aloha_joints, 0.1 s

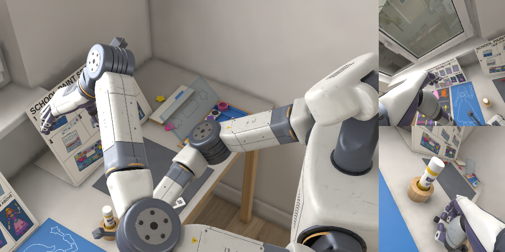R joints 61 6 -94 67 47 -106 149, 537 -70 1, 0 0 -100, 12 -99 0, 3, tips 17 33 107, 18 57 109, 6 44 73, -10 40 65, -22 39 59. L joints 109 9 -73 70 69 -97 57, 625 -10 518, 0 0 -100, -100 0 0, 96, tips 15 12 123, 21 -106 124, 4 -106 125, -13 -107 122, -28 -104 102. Torso joints 660. Base. Camera 204 746 1310, 16 -70 -69, -98 -21 -1
[1.909, 0.164, -1.272, 1.224, 1.199, -1.690, 0.993, 1.00, 0.015, 0.012, 0.123, 0.021, -0.106, 0.124, 0.004, -0.106, 0.125, -0.013, -0.107, 0.122, -0.028, -0.104, 0.102, 1.073, 0.099, -1.635, 1.170, 0.815, -1.846, 2.605, 0.03, 0.017, 0.033, 0.107, 0.018, 0.057, 0.109, 0.006, 0.044, 0.073, -0.010, 0.040, 0.065, -0.022, 0.039, 0.059, 0.660, 0.000, 0.000, 0.000]

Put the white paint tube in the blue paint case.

[1.909, 0.164, -1.272, 1.225, 1.199, -1.690, 0.994, 1.00, 0.015, 0.012, 0.123, 0.021, -0.106, 0.124, 0.004, -0.106, 0.125, -0.013, -0.107, 0.122, -0.028, -0.104, 0.102, 1.074, 0.100, -1.634, 1.174, 0.816, -1.849, 2.606, 0.00, 0.017, 0.039, 0.104, 0.019, 0.051, 0.106, 0.006, 0.044, 0.071, -0.010, 0.040, 0.063, -0.021, 0.039, 0.057, 0.660, 0.000, 0.000, 0.000]
